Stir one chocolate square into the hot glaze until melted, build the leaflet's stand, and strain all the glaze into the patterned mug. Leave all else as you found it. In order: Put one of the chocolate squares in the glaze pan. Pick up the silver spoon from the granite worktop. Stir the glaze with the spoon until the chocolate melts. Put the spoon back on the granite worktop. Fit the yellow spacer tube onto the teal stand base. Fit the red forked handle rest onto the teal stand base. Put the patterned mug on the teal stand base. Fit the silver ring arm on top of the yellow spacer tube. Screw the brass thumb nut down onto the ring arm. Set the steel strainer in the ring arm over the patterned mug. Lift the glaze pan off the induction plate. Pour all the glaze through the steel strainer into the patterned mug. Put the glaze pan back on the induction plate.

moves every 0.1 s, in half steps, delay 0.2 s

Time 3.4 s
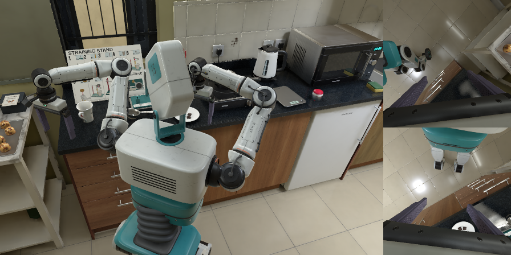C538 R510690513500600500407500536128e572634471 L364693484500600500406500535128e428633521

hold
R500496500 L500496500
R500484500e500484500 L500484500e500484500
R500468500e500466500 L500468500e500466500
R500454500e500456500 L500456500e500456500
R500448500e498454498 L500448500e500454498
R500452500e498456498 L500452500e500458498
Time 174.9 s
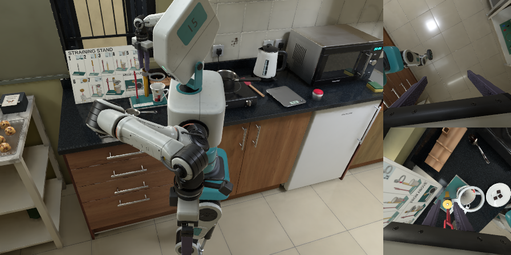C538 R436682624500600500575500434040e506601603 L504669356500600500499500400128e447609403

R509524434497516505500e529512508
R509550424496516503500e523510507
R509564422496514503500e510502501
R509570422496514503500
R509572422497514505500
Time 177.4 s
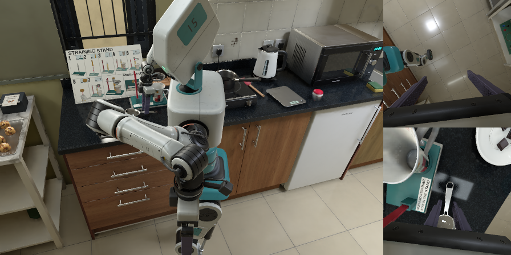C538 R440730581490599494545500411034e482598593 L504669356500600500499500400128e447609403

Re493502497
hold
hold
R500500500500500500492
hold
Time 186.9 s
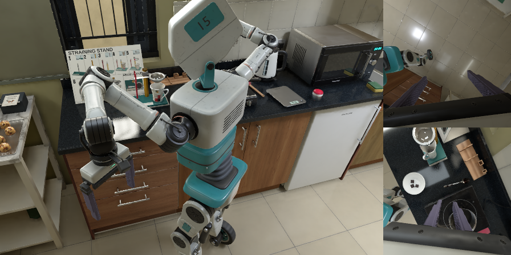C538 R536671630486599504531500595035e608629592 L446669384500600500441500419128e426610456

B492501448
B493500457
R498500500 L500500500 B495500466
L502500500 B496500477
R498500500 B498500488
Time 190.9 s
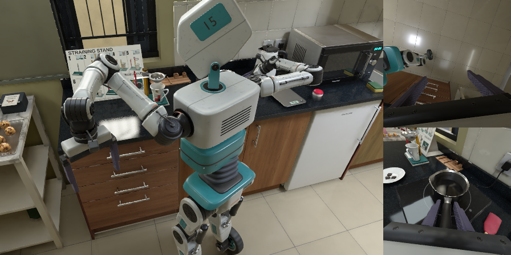C538 R576707640431566530540500592041e647647550 L431669401500600500426500433128e427609475

hold
R500500500
hold
hold
hold
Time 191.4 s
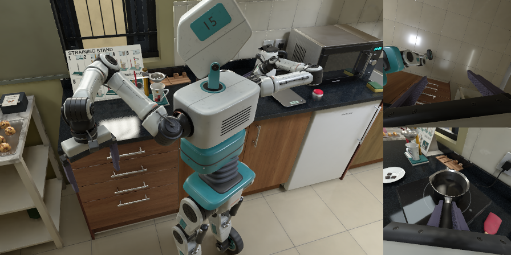C538 R576708640431566530540500592026e647647550 L431669401500600500426500433128e427610475

hold
R500494500
R500488500
R500478500
R498468500
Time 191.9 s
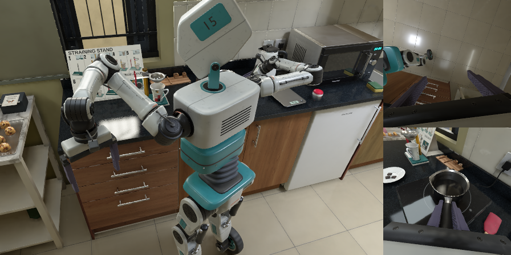C538 R577707640431567530540500592026e647647550 L431669401500600500426500433128e427610475

R498464500
R500462500
R502470500
R500480500
hold
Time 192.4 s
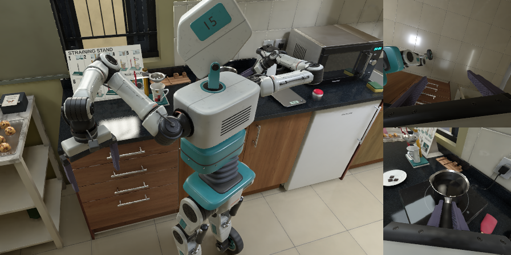C538 R577700640432567529540500592026e647645550 L431669401500600500426500433128e427610475

hold
R500494498501500506500
hold
hold
R500496500503500504500
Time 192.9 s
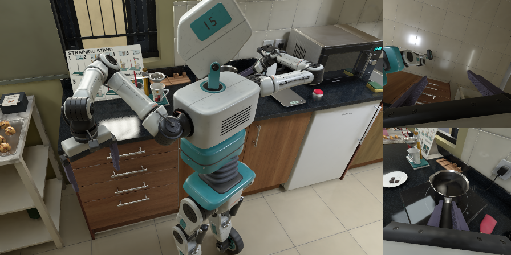C538 R577699640431566529540501592026e647645549 L431669401500600500426500433128e427609475

hold
hold
hold
hold
R498494498
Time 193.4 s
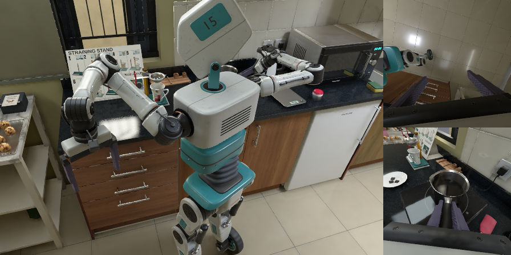C538 R577699640431566530540500592026e647645549 L431669401500600500426500433128e427609475

hold
R498494498
hold
hold
R500494500
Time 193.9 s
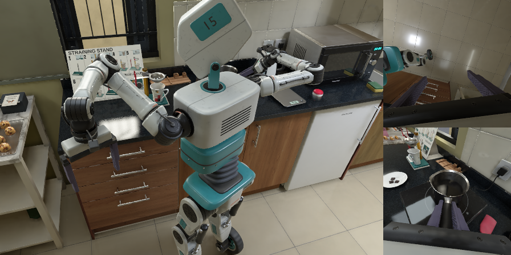C538 R576699640431566530540500592026e647645549 L431669401500600500426500433128e427610475

R500490500 L506498497495500497460
R498482500e502506498 L514490496487500492460
R496470499e502506498 L526480496474502486460
R494456499 L542468494456504476500
R486444500 L552456497447504467460
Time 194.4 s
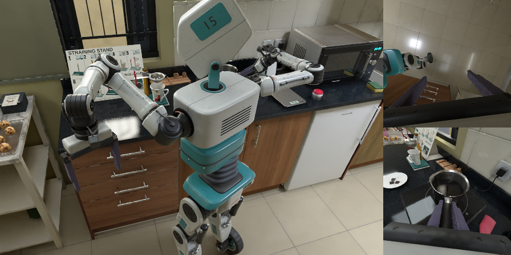C538 R576697640431566530540500592026e647645549 L433667400504600493426498433128e427611478

R476432499503498506500 L557446504446502461460
R461426498505496505500 L558438512447500457460
R449428499505494503500 L558432522449498453460
R435438499505490503500 L556426536450496451460
R421450499507488505500 L554418553454492448479
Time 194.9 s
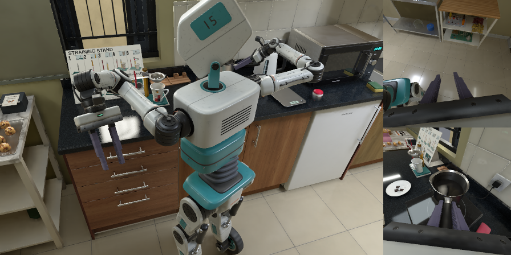C538 R570681640430566529538499593026e647643550 L448653402534578447422492438031e430636500

R413460498507486505500 L552414569458486445500e540608527
R409468497507486503500 L548416582460482445500e543602516
R407476497507486503500 L540418595464478447500e527610494
R405480498507486505500 L534422606469474450500e519602481
R403482498507486505500 L527430613471470452500e514596468
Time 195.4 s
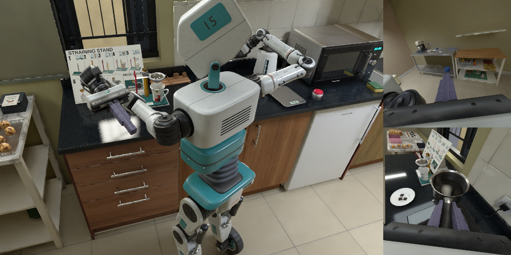C538 R547671639429566523527495596026e641644564 L462631420566525429427502432000e441668510

R403482498507486503500 L522438622473468453500e520584469
R403482498505486503500 L515446629476466457500e515574465
R405482498505486505500 L509456632478462461500e513564464
R404484496507486505500 L501464635479460465500
R404482496507486505500 L497472636479458467500e518548471
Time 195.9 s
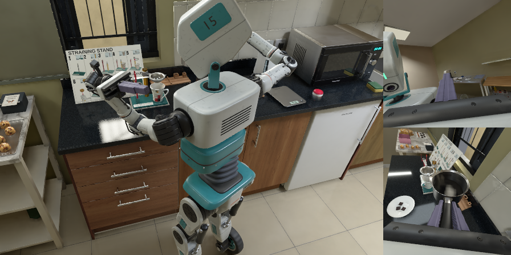C538 R518668639427566516512491599026e622655588 L468612457584471453454509412000e448696501

R408484493507486505500 L492482639480458471500e513550462
R412486493507488505500 L486492639482456474500
R422486489511492505500 L484502638483454478500
R432486488515494504500 L481508636481454481500
R443488484519494503500 L477516635482454484500
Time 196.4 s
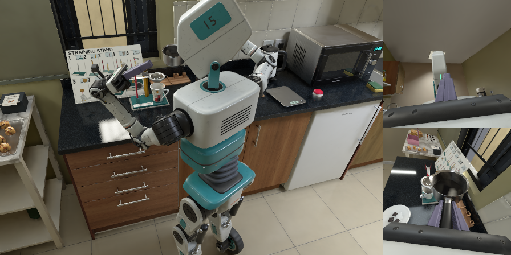C538 R493665638425565512502484599026e602659600 L466609495582444494492500400000e455707494

R451490485523496505500 L473528633482452488500
R460492486525498504500 L471536632483452492500e510530468
R465490483527498504500 L470544630481452495500
R471488482525498502500 L465554624481452497500
R476490485519498503500 L465560620482452501500
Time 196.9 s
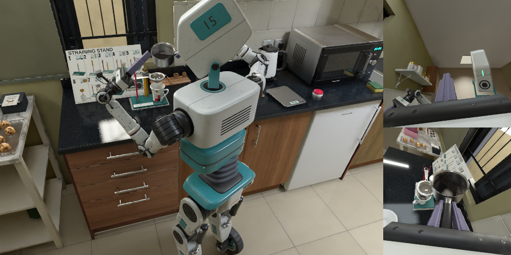C538 R481664634425562523499465594026e595659602 L460616528571437532529484406000e459713490

R482492490513498504500 L462568617480452505500
R489494492509498505500 L461576611479452509500e520514487
R495496495 L460584603478454513500e520514487
L462590599478456515500e518514485
L461596593477456520500e516514484
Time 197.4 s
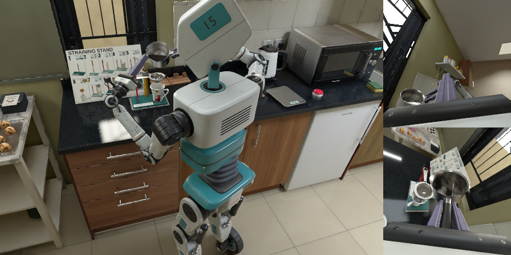C538 R476663631425559531498452587026e592659603 L450634560550448569566471431000e465719485

R500494500 L460604585475456522500e516512484
L462610574473458526500e516512482
L463614566472462530500e514512482
L466616561472466532500e512510484
L470618557473468534500e514508488
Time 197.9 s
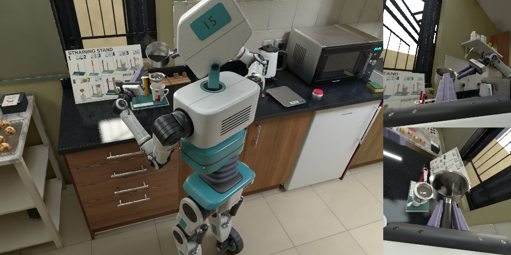C538 R476663631425559530498452588026e592659603 L440663583525474593592477469000e470722481

L475608552476474530500e513504494
L483586547481482521500e506502499
L489562538488488514500e493500497
L496534525e485500494
L500514512e487500496
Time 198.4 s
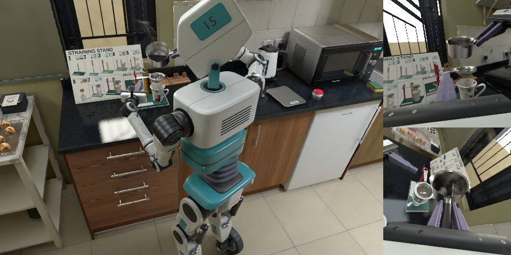C538 R476663632425559530498452588026e592659603 L434692599505500600600499495000e472724478

L501504504
hold
hold
hold
hold
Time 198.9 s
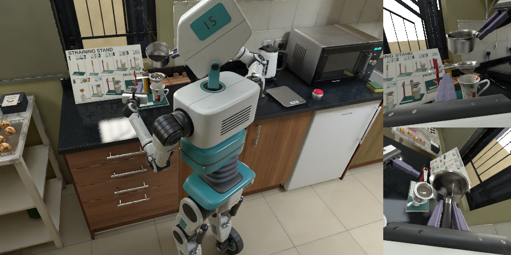C538 R476663632425559530498452588026e592659603 L433694601504500600600500496000e471724477

hold
L500496498
hold
hold
hold
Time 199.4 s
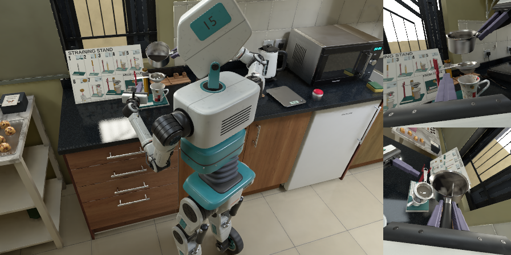C538 R476663632425559530498452588026e592659603 L433694601504500600600500496000e471724477

R498502498507502505500 L501500504
R495508497513500504500 L501500510
R497506494513498504500 L501498518
R499498494513498504500 L500498526
R499496494513500504500 L498498531
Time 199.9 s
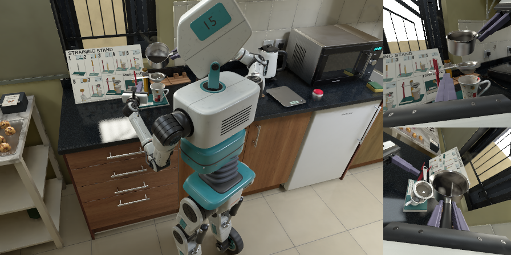C538 R475664631425557534498447585026e592660602 L433694602504500600600500496000e471724478

R499498496510500503500 L498498531
R499498496510500503500 L500498530
R502498498513500504500 L500498528
R501496496511498505500 L501498520
R502496498507498503500 L500498512
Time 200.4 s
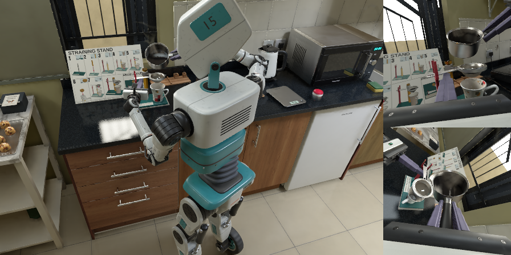C538 R475665630425552540498437578026e593661602 L433694611505500600600500495000e469720484

R500498498505500503500
R500498498507502503500
hold
R499494496503500504500
R500494498
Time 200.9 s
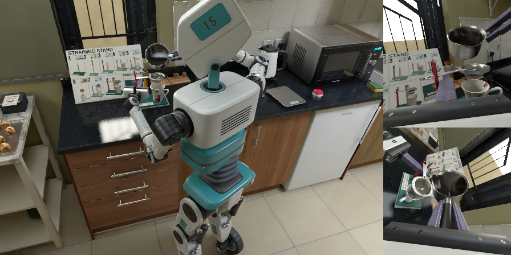C538 R475666630425550544498433574026e594662602 L433693613504500600600500496000e468719486

R502496498503500506500
R502496498505500503500
hold
R498494498503498504500
R500496498503500506500
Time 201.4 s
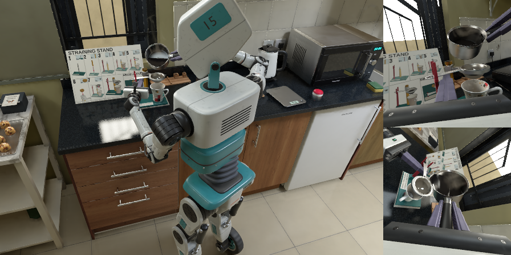C538 R475666630425549545498431572026e595662602 L433693613504500600600500496000e468719486

hold
R502496498503500504500
hold
R500496498503500504500
R500494498505500503500
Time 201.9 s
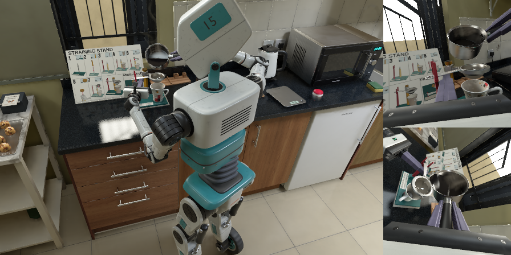C538 R475666629425548545498430571026e595662601 L433694613504500600600500496000e468719486

hold
hold
R500494498503500504500
hold
R500496498503500504500
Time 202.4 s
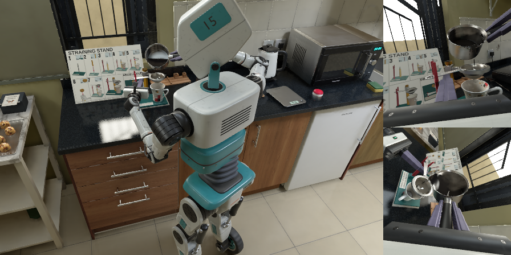C538 R475666629425547546498429570026e595662601 L433693613504500600600500496000e468719486

R500496498503500506500
R500496498503500506500
R502494500503500504500
hold
R500496498503500504500
